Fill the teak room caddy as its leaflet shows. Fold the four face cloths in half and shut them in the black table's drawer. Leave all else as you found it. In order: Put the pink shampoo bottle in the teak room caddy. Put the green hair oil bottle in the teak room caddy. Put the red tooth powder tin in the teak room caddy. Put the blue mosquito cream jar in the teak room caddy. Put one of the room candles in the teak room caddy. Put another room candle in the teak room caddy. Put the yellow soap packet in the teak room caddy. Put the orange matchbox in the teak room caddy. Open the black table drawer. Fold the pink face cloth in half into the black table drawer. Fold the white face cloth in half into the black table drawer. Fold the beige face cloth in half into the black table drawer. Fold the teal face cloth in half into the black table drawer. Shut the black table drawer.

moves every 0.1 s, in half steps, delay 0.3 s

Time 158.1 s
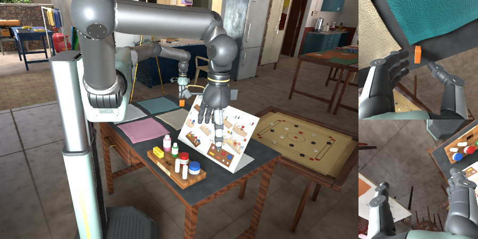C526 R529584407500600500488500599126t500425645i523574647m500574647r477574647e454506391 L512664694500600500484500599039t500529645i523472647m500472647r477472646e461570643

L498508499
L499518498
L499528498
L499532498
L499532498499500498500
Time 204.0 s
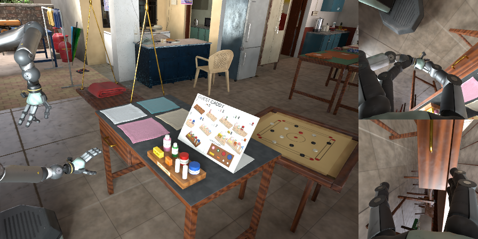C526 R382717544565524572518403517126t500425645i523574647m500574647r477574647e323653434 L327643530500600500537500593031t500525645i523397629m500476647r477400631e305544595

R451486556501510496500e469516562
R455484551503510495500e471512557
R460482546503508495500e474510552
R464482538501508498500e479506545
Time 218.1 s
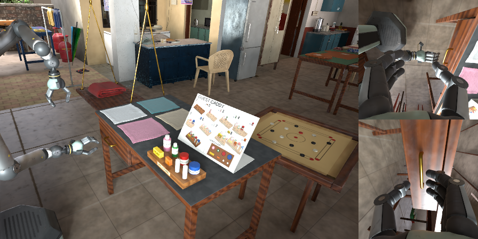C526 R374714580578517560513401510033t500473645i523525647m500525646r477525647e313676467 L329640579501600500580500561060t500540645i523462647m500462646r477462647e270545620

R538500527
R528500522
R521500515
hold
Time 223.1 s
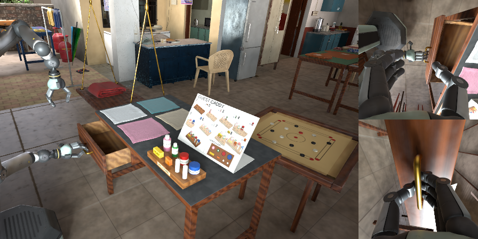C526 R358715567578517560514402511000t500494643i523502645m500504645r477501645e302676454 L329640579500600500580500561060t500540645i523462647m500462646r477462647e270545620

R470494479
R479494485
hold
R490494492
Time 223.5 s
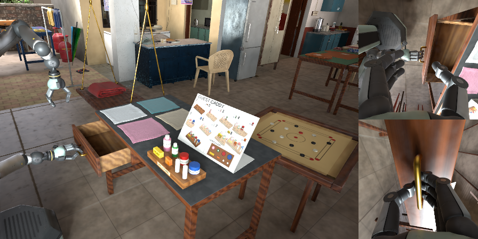C526 R352715563578517560514402511000t500494643i523502645m500505645r477501645e298676450 L329640579500600500580500561060t500540645i523462647m500462646r477462647e270545620

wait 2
R485494489
R482494486
R479494485
R480494487
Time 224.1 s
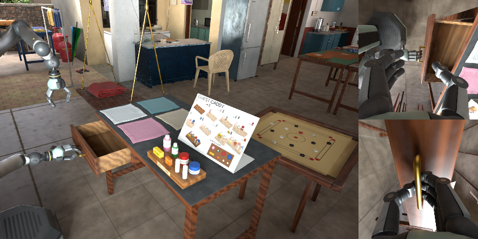C526 R351715562578517560513401511000t500494643i523501645m500505645r477501645e298676450 L329640579500600500580500561060t500540645i523462647m500462646r477462647e270545620

R480494487
R480494487
R480494487
R480494487
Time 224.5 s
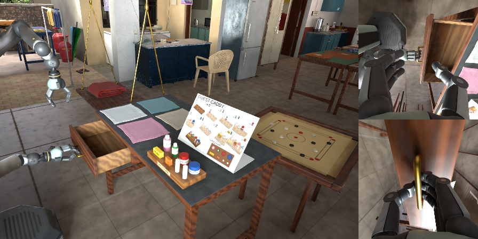C526 R349715560578517560513401511000t500494643i523501645m500505645r477501645e297675448 L329640579500600500580500561060t500540645i523462647m500462646r477462647e270545620

R480494487
R479494485
R479494485
R479494485
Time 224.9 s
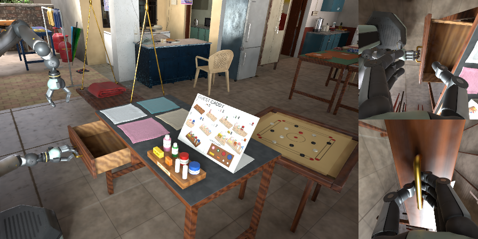C526 R347715559578517560513401511000t500494643i523501645m500505645r477501645e296675447 L329640579500600500580500561060t500540645i523462647m500462646r477462647e270545620

R480494487
R480494487
R480494487
R479494485
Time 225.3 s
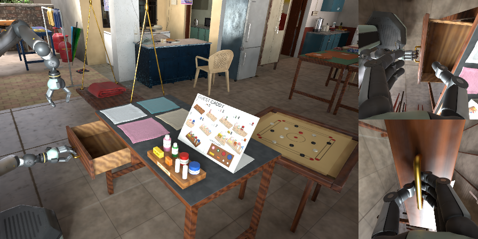C526 R345715557578517560513401511000t500494643i523501645m500505645r477501645e295675446 L329640579500600500580500561060t500540645i523462647m500462646r477462647e270545620

R479494485
R480494487
R480494487
R480494487
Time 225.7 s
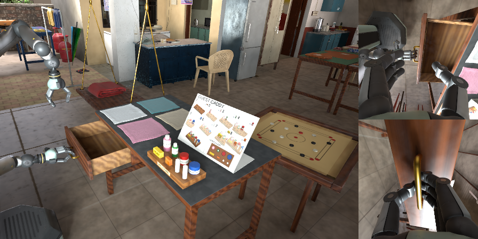C526 R343715556578517560513401511000t500494643i523501645m500504645r477501645e294674445 L329640579500600500580500561060t500540645i523462647m500462646r477462647e270545620

R480494487
R479494485
R479494485
R480494487
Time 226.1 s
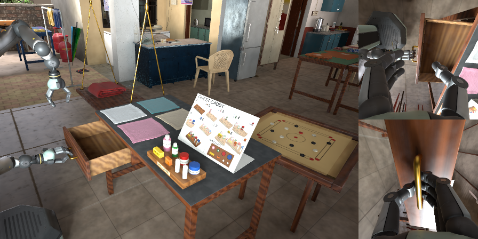C526 R341715554578517560513401511000t500494643i523501645m500505645r477501645e293674444 L329640579500600500580500561060t500540645i523462647m500462646r477462647e270545620

R480494487
R479494485
R479494485
R480494487
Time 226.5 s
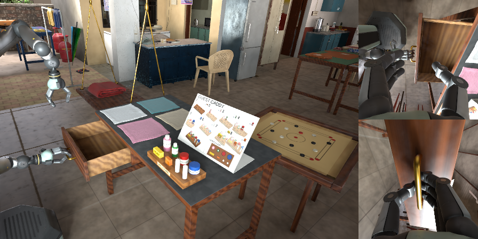C526 R339715553578517560513401511000t500494643i523501645m500505645r477501645e291674442 L329640579500600500580500561060t500540645i523462647m500462646r477462647e270545620

R480494487
R479494485
R479494485
R479494485
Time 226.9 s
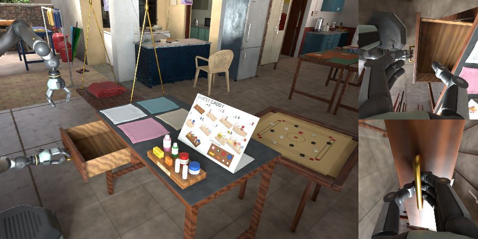C526 R337715551578517560513401511000t500494643i523501645m500504645r477501645e291673441 L329640579500600500580500561060t500540645i523462647m500462646r477462647e270545620

R480494487e500498492
R480494487
R482494486
R479494485
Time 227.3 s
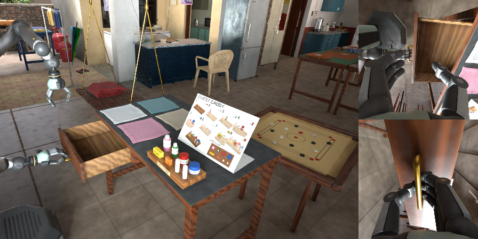C526 R335715550578517560513401511000t500494643i523501645m500504645r477501645e289673440 L329640579500600500580500561060t500540645i523462647m500462646r477462647e270545620

R479494485
R479494485
R480494487
R480494487
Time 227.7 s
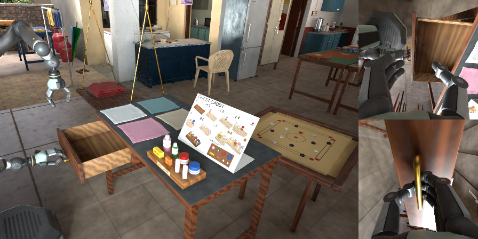C526 R333715548578517560513401511000t500494643i523501645m500505645r477501645e289672439 L329640579500600500580500561060t500540645i523462647m500462646r477462647e270545620

R479494485
R479494485
R479494485
R480494487
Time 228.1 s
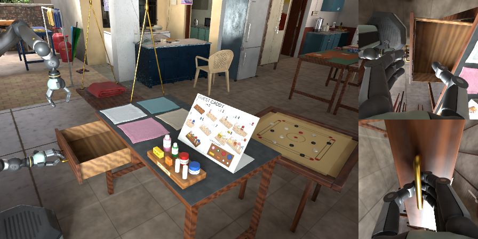C526 R331715547578517560513401511000t500494643i523501645m500505645r477501645e288672438 L329640579500600500580500561060t500540645i523462647m500462646r477462647e270545620

R480494487
R480494487
R479494485
R479494485
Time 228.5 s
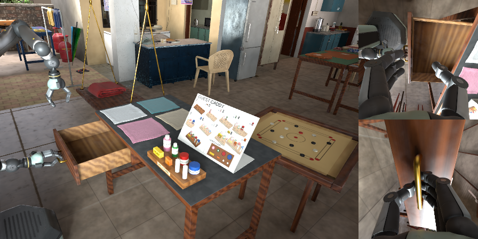C526 R329715545578517560513401511000t500494643i523501645m500505645r477501645e287672437 L329640579500600500580500561060t500540645i523462647m500462646r477462647e270545620

R479494485
R480494487
R480494487
R479494485
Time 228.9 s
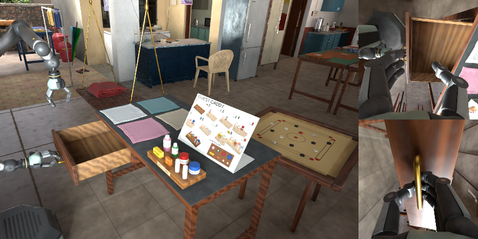C526 R327715544578517560513401511000t500494643i523501645m500505645r477501645e286671436 L329640579500600500580500561060t500540645i523462647m500462646r477462647e270545620

R479494485
R479494485
R479494485
R482494486
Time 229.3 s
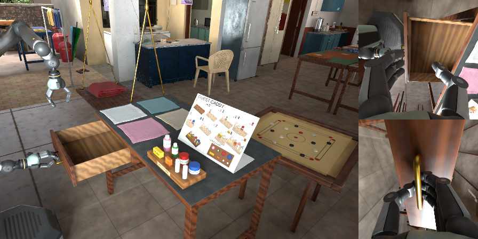C526 R325715542578517560513401511000t500494643i523501645m500504645r477501645e285670435 L329640579500600500580500561060t500540645i523462647m500462646r477462647e270545620

hold
hold
hold
R499498498
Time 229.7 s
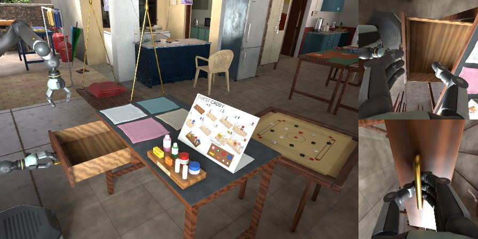C526 R323715541578517560513401511000t500494643i523501645m500505645r477501645e284670434 L329640579500600500580500561060t500540645i523462647m500462646r477462647e270545620

hold
Ri500491495
Rr500493497
R499498498i500493496
Rm500486494
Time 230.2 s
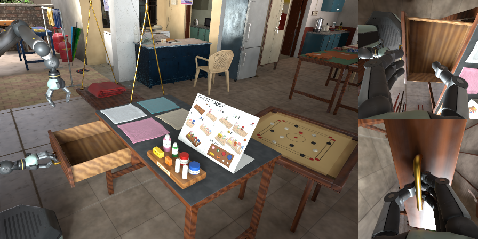C526 R324715541578517560513401511000t500496642i523498644m500507645r477498643e284670434 L329640579500600500580500561060t500540645i523462647m500462646r477462647e270545620

hold
Rt500518488m500486494
hold
R499498498m500487494
Rt500517487
Ri500496498m500487494
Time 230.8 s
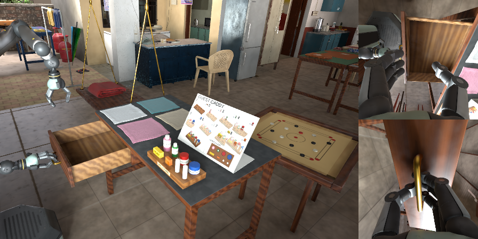C526 R325715542578517560513401511000t500497642i523496643m500509646r477495643e284670435 L329640579500600500580500561060t500540645i523462647m500462646r477462647e270545620

Rt500515488m500487494
Rt500509493i500498499m500493497r500498499
Rt500499498i500499500m500501500r500499500
Rt500496500i500501500m500504501r500501500
Rt500496500m500505501
Ri500502500m500503501r500502500
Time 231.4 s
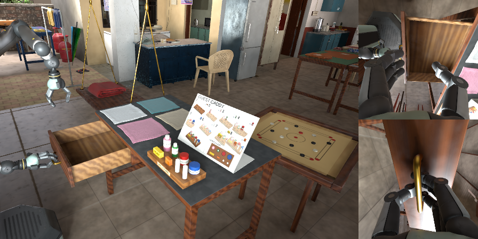C526 R325715542578517560513401511000t500497640i523494642m500509646r477493642e285670435 L329640579500600500580500561060t500540645i523462647m500462646r477462647e270545620

Ri500502500r500502500
Rt500497501i500504500m500503500r500504500
R498500499t500491502i500514502m500506500r500513502
Rt500486503i500521503m500509500r500519502
